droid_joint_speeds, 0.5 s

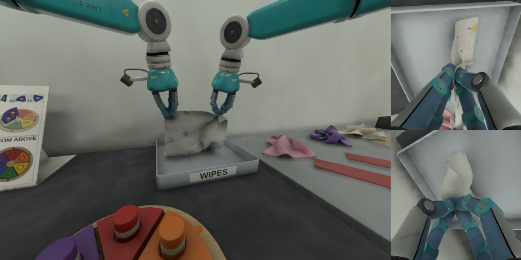R joints 99 40 -85 75 90 -71 -66, 611 -119 184, 34 7 -94, -53 84 -13, 1, tips 0 -6 123, 6 0 122, 0 9 121, -11 0 123. L joints 100 32 -81 75 -90 76 120, 574 49 183, 28 -8 -96, 55 83 9, 0, tips 0 4 124, 8 0 128, 0 -9 126, -6 0 128. Torso joints 401. Base. Camera 171 -6 240, 96 -6 -27, -7 -100 0

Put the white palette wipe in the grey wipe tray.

[-0.05, 0.11, -0.06, 0.30, 0.08, -0.06, 0.14, 1.00, 0.000, 0.000, 0.000, 0.000, 0.000, 0.000, 0.000, 0.000, 0.000, 0.000, 0.000, 0.000, -0.09, 0.04, -0.01, 0.29, 0.03, -0.02, 0.23, 1.00, 0.000, 0.000, 0.000, 0.000, 0.000, 0.000, 0.000, 0.000, 0.000, 0.000, 0.000, 0.000, 0.002, 0.000, 0.000, 0.000]
